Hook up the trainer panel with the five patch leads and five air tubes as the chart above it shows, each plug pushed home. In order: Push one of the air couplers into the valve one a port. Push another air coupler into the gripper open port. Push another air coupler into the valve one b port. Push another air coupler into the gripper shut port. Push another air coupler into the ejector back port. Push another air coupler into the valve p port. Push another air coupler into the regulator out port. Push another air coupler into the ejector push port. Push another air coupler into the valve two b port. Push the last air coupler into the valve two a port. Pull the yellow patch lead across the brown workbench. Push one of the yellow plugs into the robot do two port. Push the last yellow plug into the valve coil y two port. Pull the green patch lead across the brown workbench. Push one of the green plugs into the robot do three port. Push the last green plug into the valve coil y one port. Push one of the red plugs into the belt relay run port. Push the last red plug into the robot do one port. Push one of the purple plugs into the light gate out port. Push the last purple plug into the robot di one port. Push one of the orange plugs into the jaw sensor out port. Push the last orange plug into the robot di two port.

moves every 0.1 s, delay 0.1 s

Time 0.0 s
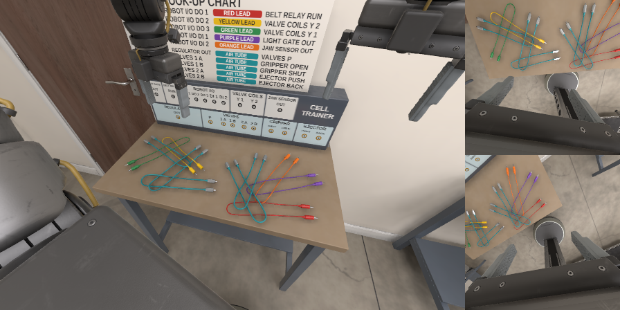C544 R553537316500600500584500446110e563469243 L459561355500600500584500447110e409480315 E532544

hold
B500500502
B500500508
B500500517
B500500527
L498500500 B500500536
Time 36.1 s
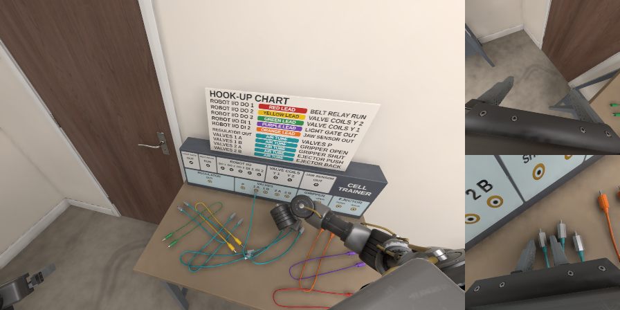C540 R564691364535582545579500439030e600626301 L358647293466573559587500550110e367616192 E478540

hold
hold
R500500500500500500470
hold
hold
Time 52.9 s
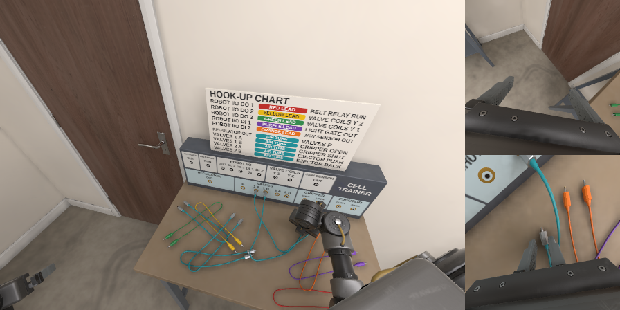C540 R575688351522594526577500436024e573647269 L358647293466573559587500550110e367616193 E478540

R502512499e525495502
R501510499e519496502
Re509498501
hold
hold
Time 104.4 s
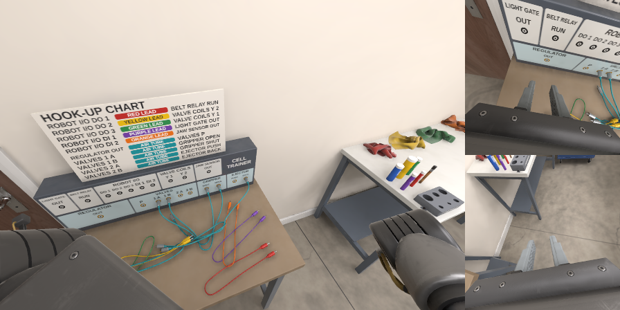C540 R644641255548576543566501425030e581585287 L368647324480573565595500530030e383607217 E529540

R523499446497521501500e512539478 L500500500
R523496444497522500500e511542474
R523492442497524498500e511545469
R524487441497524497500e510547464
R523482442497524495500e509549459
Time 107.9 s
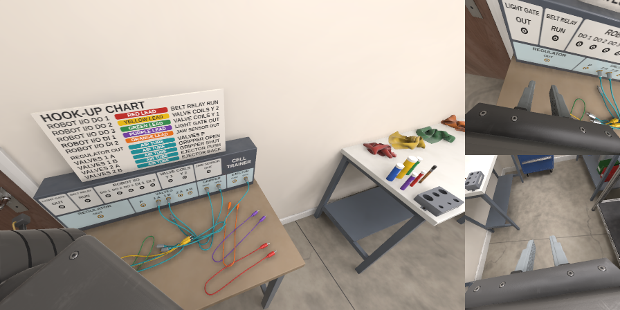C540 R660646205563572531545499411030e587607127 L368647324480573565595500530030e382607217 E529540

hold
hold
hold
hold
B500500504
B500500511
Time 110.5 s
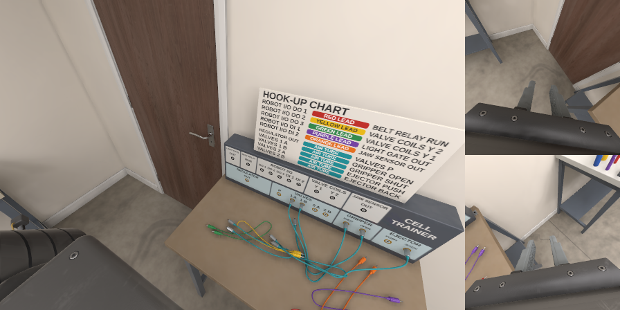C540 R659647205560573532547500412030e585605123 L367647323479573565595500531030e383607220 E529540

B500500582
B500500578
B500500574
B500500569
L500500501 B500500565
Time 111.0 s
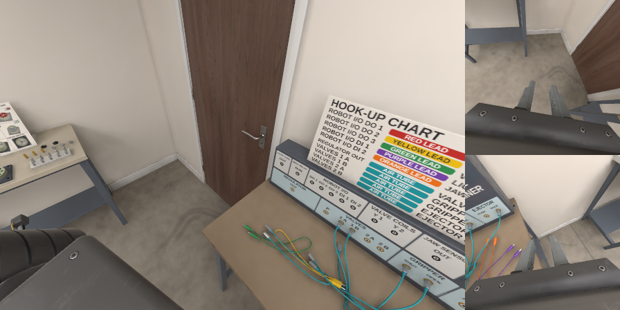C540 R659647205560573532547500412030e586605123 L367647323479573565595500531030e383607219 E529540

R500500499 B500500559
B500500553
B500500545
B500500539
R500500499 B500500532
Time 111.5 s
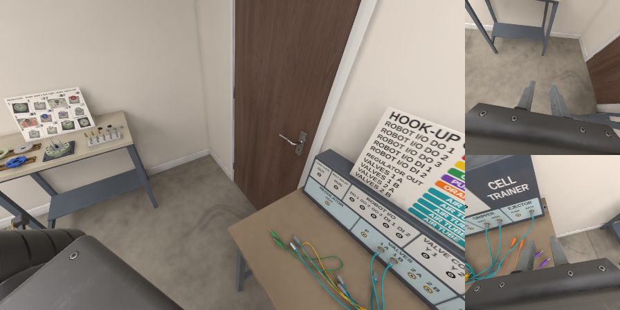C540 R659647205560573532547500412030e587605124 L367647324479573565595500531030e383607218 E529540

L501500501 B500500525
B500500517
R500500499500501500500 L501500501500501500500 B500500509
hold
hold
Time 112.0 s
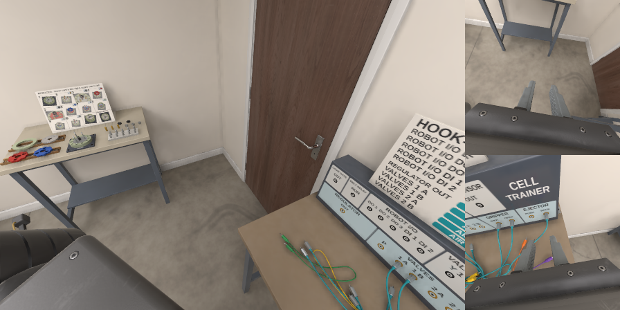C540 R659647204560573532547500412030e587605125 L368647324479573565595500530030e383607217 E529540

hold
E493500
E470500
E437500
E402500
E376500
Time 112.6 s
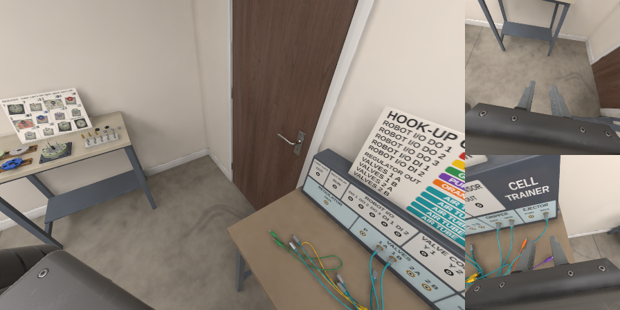C540 R660647227555573540559500419030e601605139 L355647304471573561590500543030e385607200 E521540

E365500
E370500
E390500
E424500
hold
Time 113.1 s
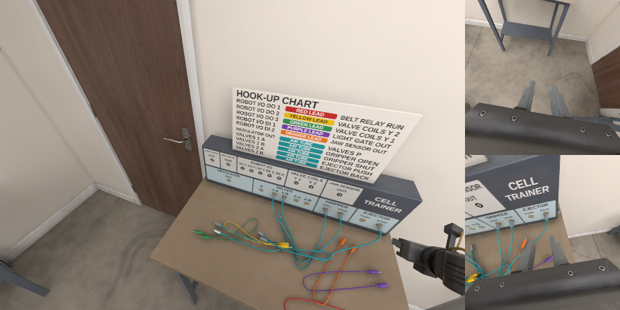C540 R629647324520573565596500470030e634605218 L338647202440573531546500589030e425607137 E484540

L500500499
hold
hold
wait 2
R497500501
R482503503499497500500
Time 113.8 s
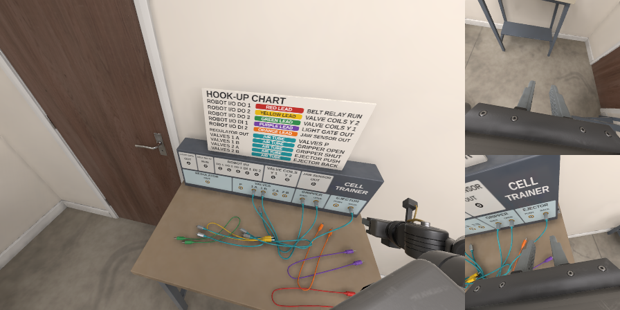C540 R619647336514573567598500480030e634605231 L342647186437573525537500593030e434607130 E479540

R464506506498494500500
R447509508497491500500
R436511510497488501500
R429512510496485501500
R427512510495483501500 L500500501
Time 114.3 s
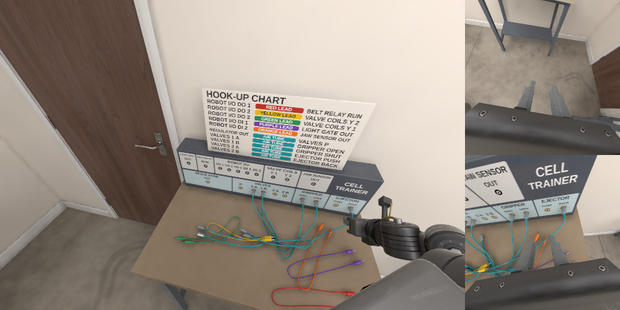C540 R601650339507575566600500490030e635608242 L342647186437573525537500593030e434607130 E479540

R426512509494481500500 L500500501
R428513509494481500500e491499583
R429513509494480499500e478506581
R429512509493479499500e468509579
R429511508493477498500e464502577
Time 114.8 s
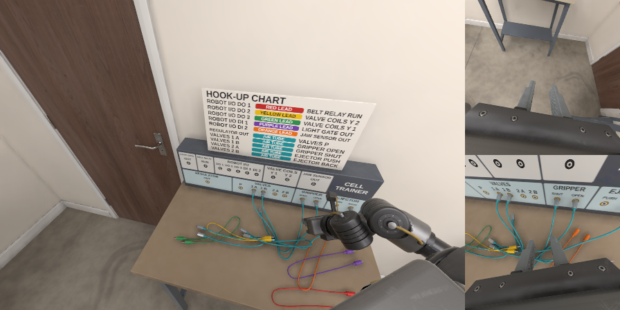C540 R566656343489580559598500519030e632610277 L342647186437573525537500593030e434607130 E479540

R428511508493477498500e460497574 L500500499
R429512508493477498500e456495568
R429512507493477498500e452494562
R430512507494477497500e449491558
R430511507494478496500e445489553
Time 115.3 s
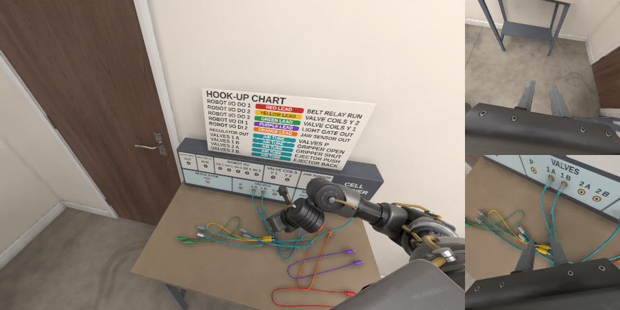C540 R533662347473586543585500553030e613610310 L342647186437573525537500593030e434607130 E479540

R431511508495479496500e440494543
R430511508495479496500e437495537
R430512507496480496500e434497530
R429511508497481496500
R430511508497483496500
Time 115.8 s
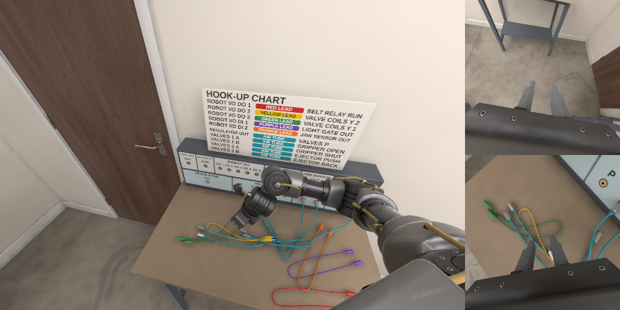C540 R501668351468591526561500579030e585607331 L342647186437573525537500593030e434607130 E479540

R433511508498485497500
R442513507498488497500
R452516506499491498500
R468519504499494498500
R482520503500497499500
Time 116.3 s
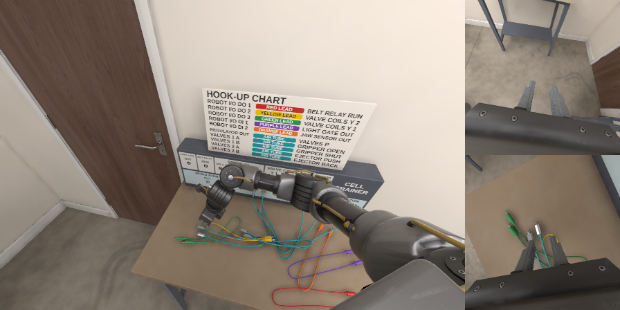C540 R471674354468594514541500591030e554606335 L342647186437573525537500593030e434607130 E479540

R494515501
hold
R501501500501500501500
hold
hold
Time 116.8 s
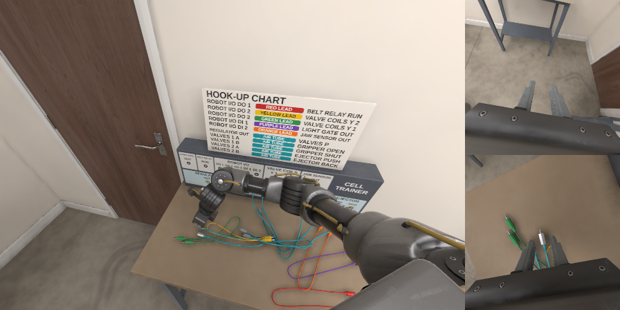C540 R466680355469594513539500592030e548608334 L342647186437573525537500593030e434607130 E479540

hold
R501509500500498500500
R501518500500495500500 L500500500
R502525500500494500500
R501524500500495500500
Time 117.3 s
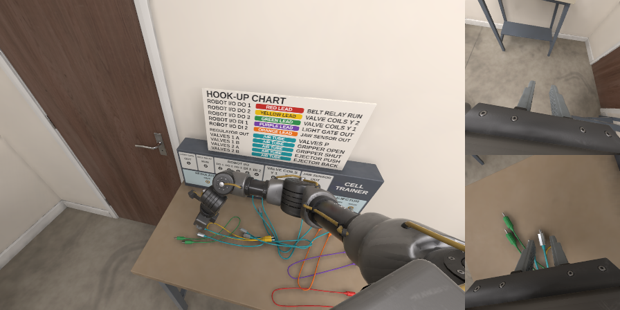C540 R466684355468594512535500594030e548609333 L342647186437573525537500593030e434607130 E479540

R501521500500497500500
R500515500
R500508500
hold
hold
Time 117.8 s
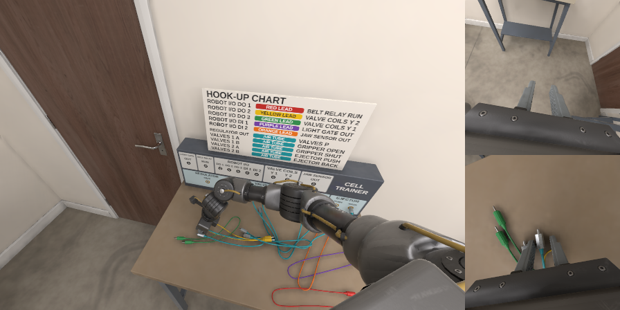C540 R467692355468594511531500595030e547611331 L342647186437573525537500593030e434607130 E479540

hold
R500500500500500500470
hold
hold
hold
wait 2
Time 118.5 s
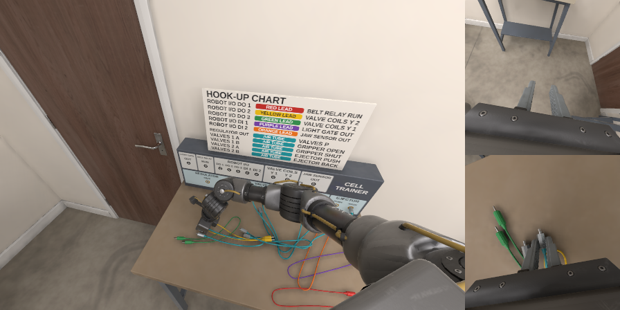C540 R467692355467594511531500595015e547611331 L342647186437573525537500593030e434607130 E479540

R502492501500501500500
R504478503500502500500
R507464506500507500500e511487511
R509457508500516500500e511486511
R512458510500524500500e508488509
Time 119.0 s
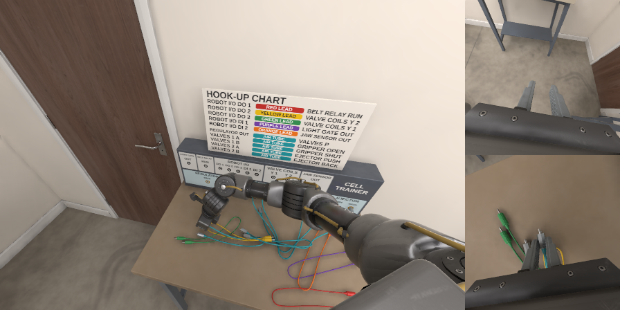C540 R468685356468594512535500594015e550609333 L342647186437573525537500593030e434607130 E479540

R514462511500528500500
R517469514500529500500
R520475516500530501500e503487508
R524483519500531500500e505482511
R527490521500531500500e506478513
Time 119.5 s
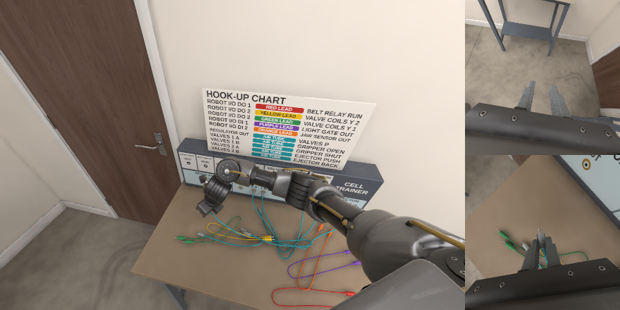C540 R475668362475594525571500571015e553605336 L342647186437573525537500593030e434607130 E479540

R529495521500531500500e505478513
R529499521501531500500e504480511
R530499521501530500500e502487507
R531500521501530500500e501493503
R532501521500530500500
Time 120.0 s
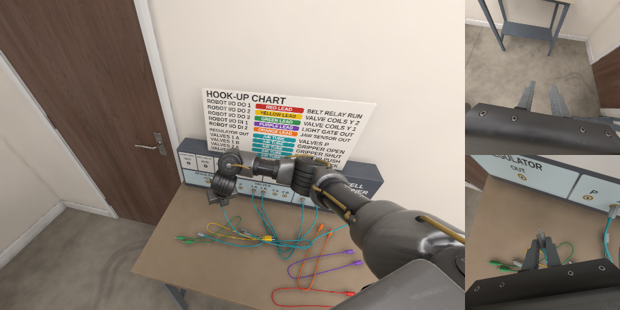C540 R488666372490593535596500527015e555595341 L342647186437573525537500593030e434607130 E479540

R533504523500530500500
R531510524500526500500
R526520524501521499500
R518526522501515500500
R510528517
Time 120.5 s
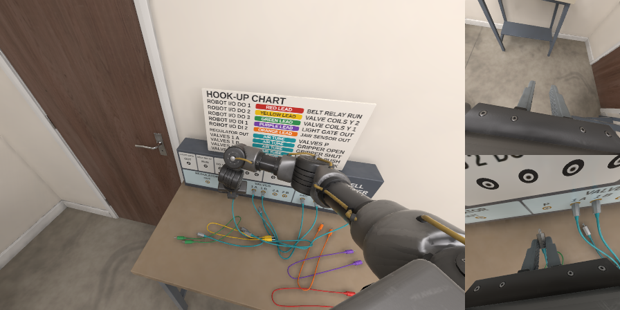C540 R503669382506593536599500483015e556595341 L342647186437573525537500593030e434607130 E479540

R504521511
hold
hold
R500500500
hold
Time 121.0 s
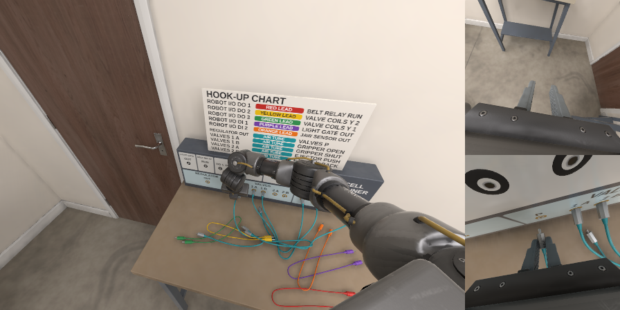C540 R505678387508593536597500476015e555598340 L342647186437573525537500593030e434607130 E479540

hold
R504500504501500499500
R508500507502500499500
R508500510
R505500509
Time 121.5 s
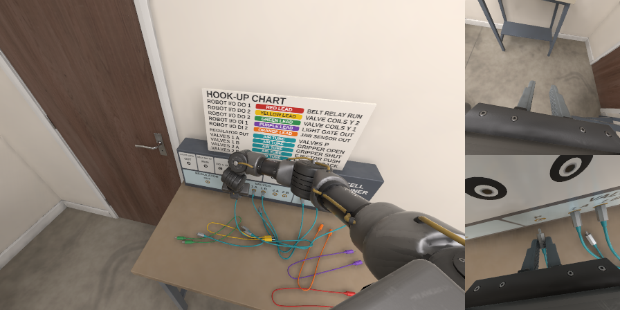C540 R507678389509592537597500477015e556598340 L342647186437573525537500593030e434607130 E479540

R503500509501500500500
R502500509
R502500506
hold
hold
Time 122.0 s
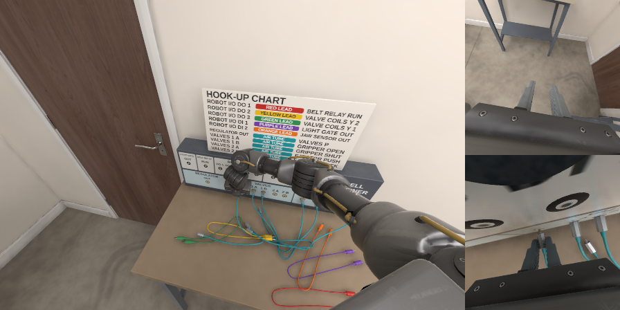C540 R509678392510592538597500476015e556597341 L342647186437573525537500593030e434607130 E479540

hold
R501499505
R502499509
R502499511
R502500511
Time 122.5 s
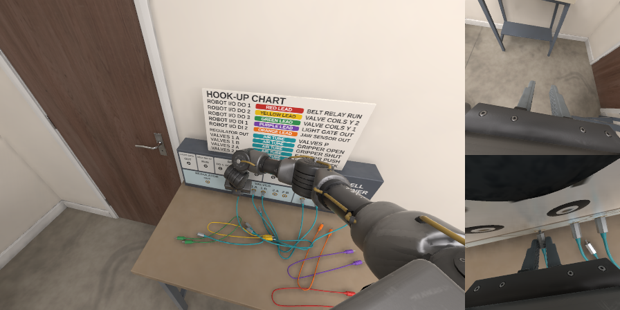C540 R509678393509592538597500477015e556597341 L342647186437573525537500593030e434607130 E479540

R502500510
hold
R501500502
R500499499
R500499498
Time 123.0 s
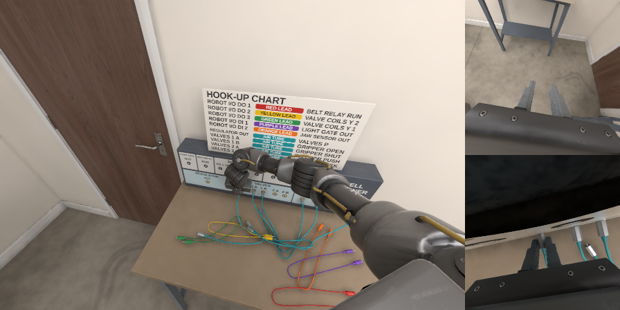C540 R509678395509592538597500477015e556597341 L342647186437573525537500593030e434607131 E479540

hold
R499499498
hold
hold
R500499499
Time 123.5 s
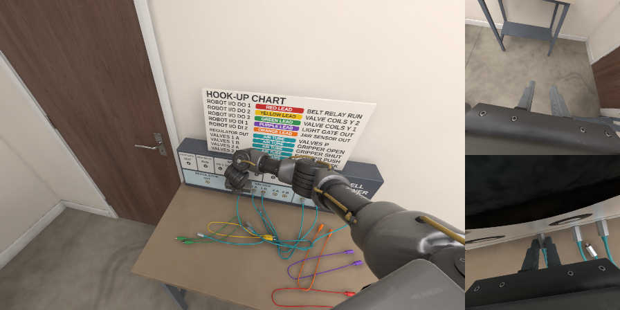C540 R509678394509592539597500476015e557597340 L342647186437573525537500593030e434607130 E479540

hold
hold
hold
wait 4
R500500499500500500516
hold
